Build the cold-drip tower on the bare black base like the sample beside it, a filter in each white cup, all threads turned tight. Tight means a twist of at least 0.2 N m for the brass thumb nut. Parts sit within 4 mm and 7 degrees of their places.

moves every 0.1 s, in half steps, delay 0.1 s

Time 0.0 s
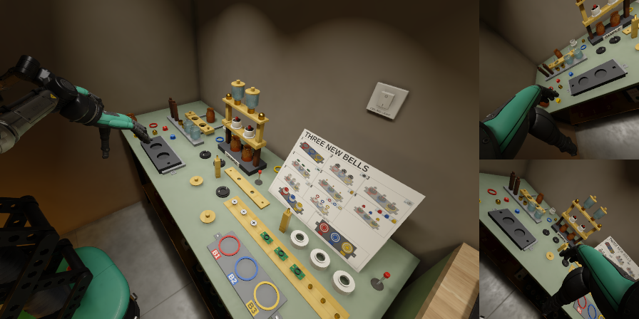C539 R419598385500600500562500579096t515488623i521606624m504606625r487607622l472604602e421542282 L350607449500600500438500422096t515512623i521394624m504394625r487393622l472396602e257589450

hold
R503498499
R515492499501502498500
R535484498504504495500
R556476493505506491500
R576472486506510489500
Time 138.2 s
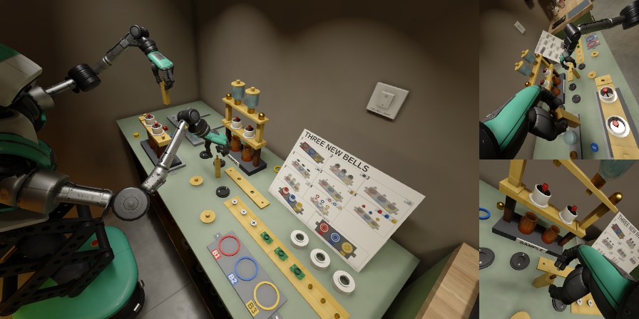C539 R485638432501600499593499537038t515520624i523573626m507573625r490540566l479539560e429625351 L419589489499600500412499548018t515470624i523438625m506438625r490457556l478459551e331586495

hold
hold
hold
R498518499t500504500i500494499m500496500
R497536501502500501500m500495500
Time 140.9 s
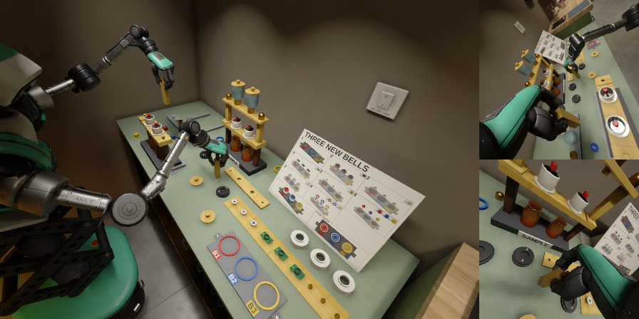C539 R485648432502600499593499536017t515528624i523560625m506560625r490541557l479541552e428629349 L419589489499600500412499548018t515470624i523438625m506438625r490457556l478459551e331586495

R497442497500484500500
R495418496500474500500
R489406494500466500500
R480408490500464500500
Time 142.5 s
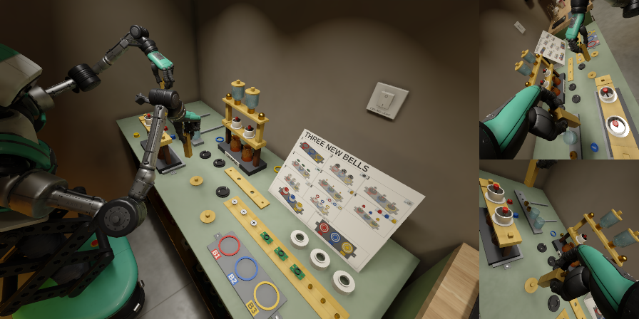C539 R456609419502600500527500596017t515528624i523560625m506560625r490542556l478541552e432618337 L419589489499600500412499548018t515470624i523438625m506438625r490457556l478459551e331586495

R452464490499462502500e508474497
R451464494499464502500e509466493
R449464498499464502500e508464497
R447464505499464502500e507466509
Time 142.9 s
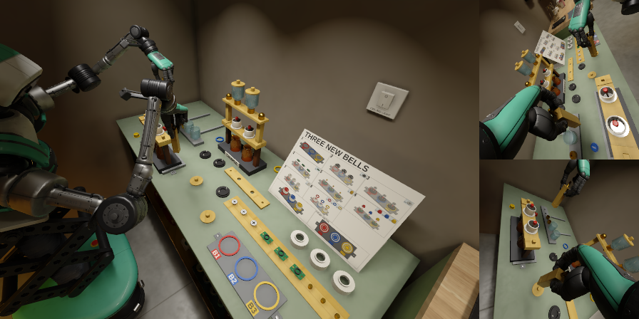C539 R446602417502600500500500600017t515528624i523560625m506560625r490542556l478541552e433614337 L419589489499600500412499548018t515470624i523438625m506438625r490457556l478459551e331586495

R445468520500464500500e508466518
R446476535500462500500e507474537
R454488553499462502500e505484560
R462502571499464502500
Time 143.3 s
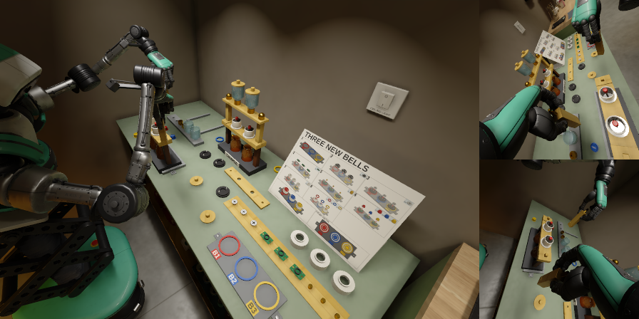C539 R434595421502600500473500596017t515528624i523560625m506560625r490542556l478541552e435607341 L419589489499600500412499548018t515470624i523438625m506438625r490457556l478459551e331586495

R469514582500466500500
R474520584502466501500
R479526571502472501500 Lt500490498m500504499
R486526548502480501500
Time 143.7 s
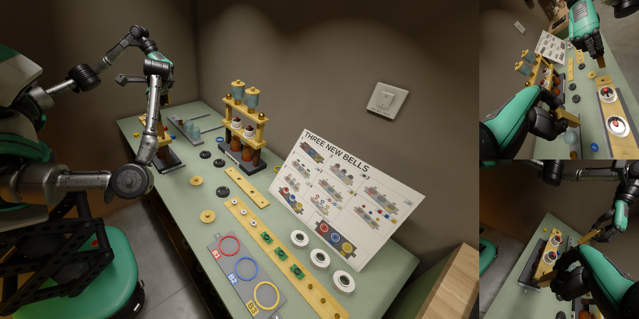C539 R427598437501600500449501586017t515528624i523560625m506560625r490542556l478541552e434606358 L419589489499600500412499548018t515470624i523438625m506438625r490457556l478459551e331586495

R492520527500488500500
hold
hold
R499498497503500499500
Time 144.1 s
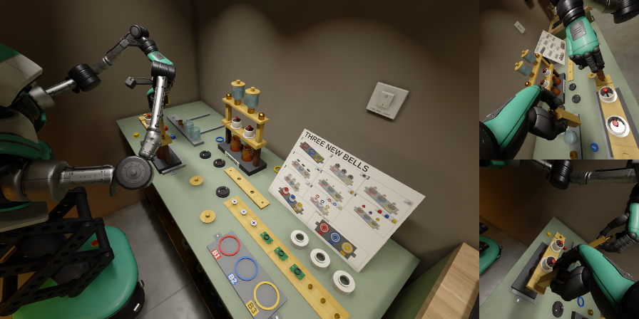C539 R426602445501600500440501580017t515528624i523560625m506560625r490542556l478541552e432606364 L419589489499600500412499548018t514470624i523438625m506437625r490457556l478459551e331586495

hold
R500500500
hold
hold
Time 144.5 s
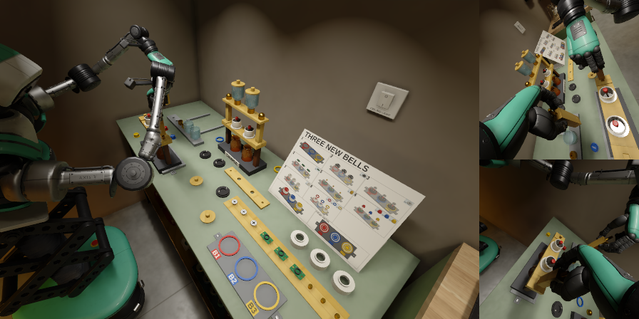C539 R426602445501600501440500580017t515528624i523560625m506560625r490542556l478541552e432607363 L419589489499600500412499548018t514470624i523438625m506437625r490457556l478459551e331586495

R497500501
hold
R498502499
R501506498
R501508498
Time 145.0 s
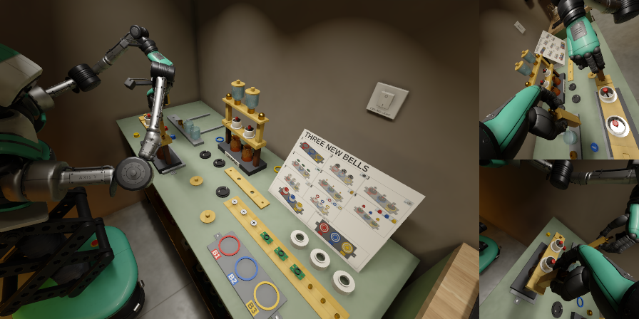C539 R425602445501600501440500580017t515528624i523560625m506560625r490542556l478541552e432607363 L419589489499600500412499548018t514470624i523438625m506437625r490457556l478459551e331586495

R500508500
R498508499 Lt502489497
R498508499
R500508500
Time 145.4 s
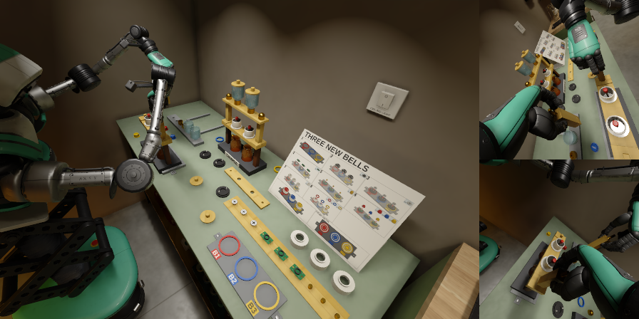C539 R425604445501600501440500580017t515528624i523560625m506560625r490542556l478541552e432608363 L419589489499600500412499548018t514470624i523438625m506437625r490457556l478459551e331586495

R500508500
R498510499
R498510499
R500506500
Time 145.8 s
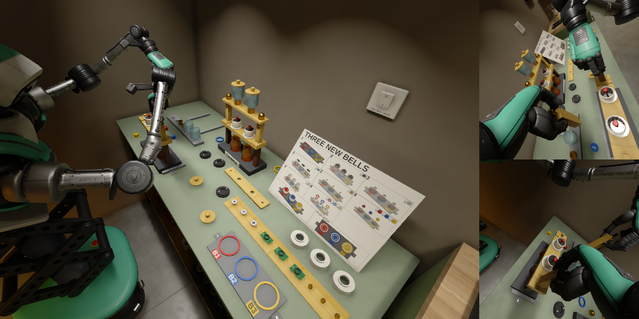C539 R425607445501600501440500580017t515528624i523560625m506560625r490542556l478541552e432610362 L419589489499600500412499548018t514470624i523438625m506437625r490457556l478459551e331586495

R500502500
hold
hold
hold
Rt500506499i500497499m500497499 L480506501500504500500
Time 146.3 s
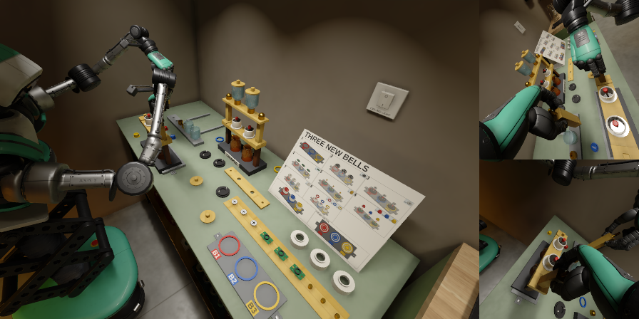C539 R425608445501600501440500580017t515528624i523560625m506560625r490542556l478541552e432610362 L419589489499600500412499548018t514470624i523438625m506437625r490457556l478459551e331586495

Rt499500500i500499500m500499500 L461512502500512500500
Rt500499500i500501500m500501500 L438514506498522499500
R498496499t500499500i500502500m500502500 L424514508498528499500
R498484499t500498500i500503500m500503500 L422512502498532499500
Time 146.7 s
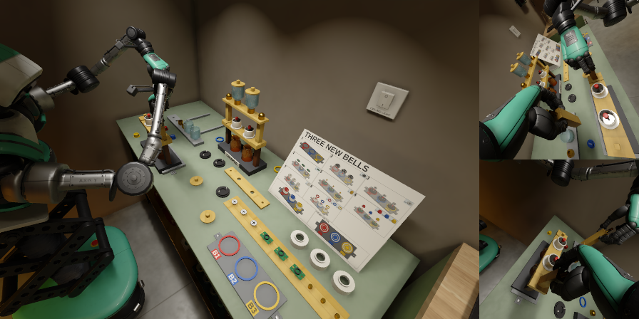C539 R426608445501600501440500580020t514526624i524561626m506561626r490542556l478541552e432610362 L412591490499600500416500555018t514470624i523438625m506437625r490457556l478459551e325590498

R501466498t500498500i500503500m500503500 L426514493500534500500
R503446497500504500500t500494500i500509500m500509500r500499503l500499502 L431522491500532500500
R510434495500508500500t501500500i500504500m500504500l501497503 L438532494497528501500e455524513
R528436487500512500500t501495500i500508500m500507500r501497505l500498505 L456536496497522501500
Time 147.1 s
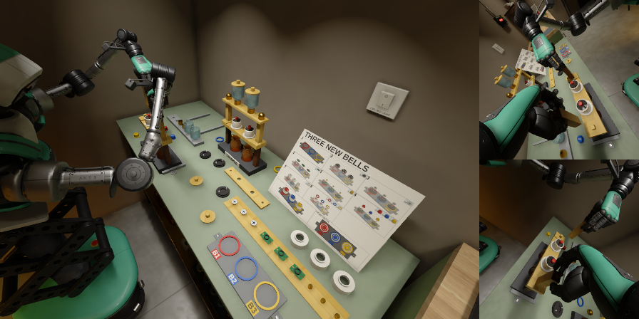C539 R426601445501600501441500581027t514524624i524565626m506566626r490542557l478541552e432606364 L396595489500600500431501573018t514470624i523438625m506437625r490457556l478459551e315596502

R547446477500516500500t500491500i500510500m500510500r500499506e507454481 L475534497499514502500
R571466465500522500500t500485500i500515500m500515500l500500503e512458462 L493522497499506502500
R591480458500524500500t500487500i500514500m500514500r500501503e510470457
R598492456500526500500t500493500r500500502l501500502
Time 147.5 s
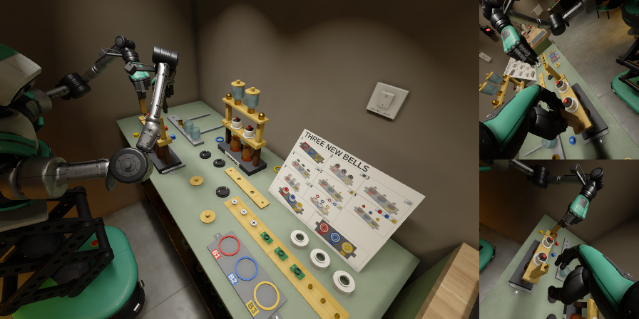C539 R435590440501600501451500587048t515515625i524578626m506578626r490540564l478539557e433597360 L390602489500600499440501580018t514470624i523438625m506437625r490457556l478459551e310599504

R599498459500530500500r500500502
R600506461500532500500l501500502
R602508464501534498500l500500501
R600510467501536498500
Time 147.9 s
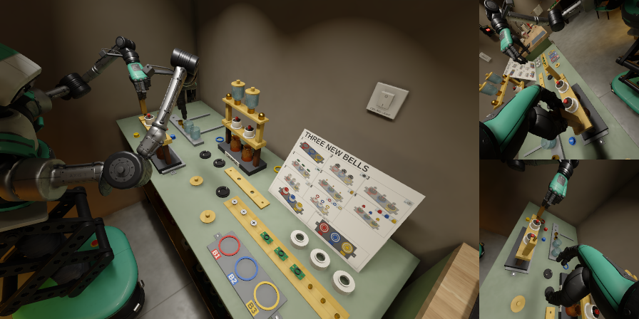C539 R457589431500600501471499596064t515508624i524586626m506586626r490540566l479539559e435595354 L390602489499600498440501580018t514470624i523438625m506437625r490457556l478459551e310599504

R599514471499538497500
R595518476499538497500
R591520481501536498500
R587528484500536500500
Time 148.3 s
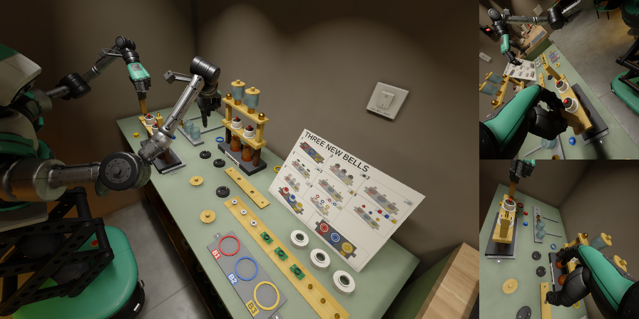C539 R478592424501600501498499600064t515508624i524586626m506586626r490540566l478539559e435592351 L390602489499600498440501580018t514470624i523438625m506437625r490457556l478459551e310599504

R585538485498538499500
R578548485499538497500
R574556485501538498500
R569568488501538498500
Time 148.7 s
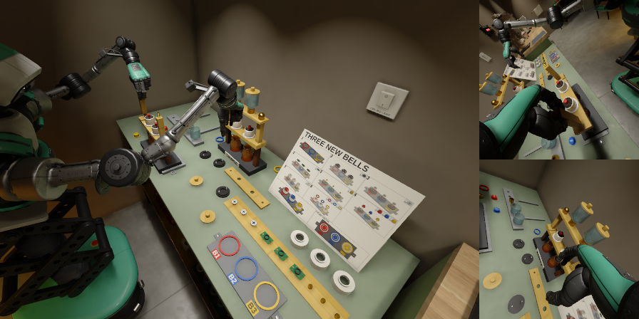C539 R497599420501600500525500597064t515508624i524587626m506586626r490540566l478539559e435592352 L390602489499600498440501580018t514470624i523438625m506437625r490457556l478459551e310599504

R562578489499538497500
R550590491499536497500
R541600494501536498500
R530604494501534498500
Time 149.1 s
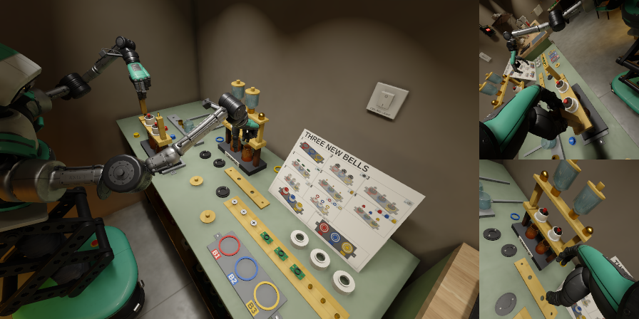C539 R510615417501600500550499587064t515508624i524587626m506586626r490540566l478539559e435598351 L390602489499600498440501580018t514470624i523438625m506437625r490457556l478459551e310599504

R524606494499532497500
R517608496498530499500 L498498499
R511606498500526500500e495542485
R505602498501524498500e494540483
